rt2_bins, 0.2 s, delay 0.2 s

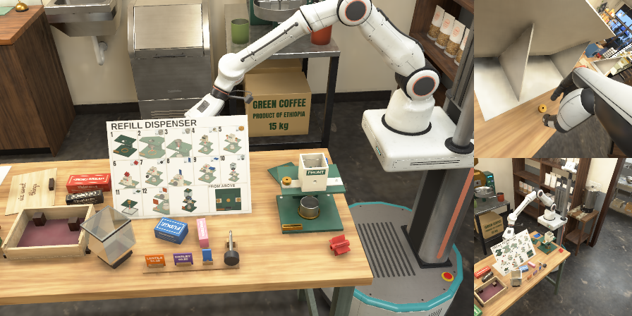R 779 83 68, -1 0 -100, 84 54 -1, 25, tips 21 34 177, 22 99 178, 9 62 106, -14 57 94, -30 55 85. Base. Camera 705 1273 940, -2 -80 -61, -100 5 -3

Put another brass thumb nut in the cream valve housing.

0 128 129 125 128 128 128 208 128 128 128 128 128 128 128 128 128 128 128 128 128 128 128 128 128 128
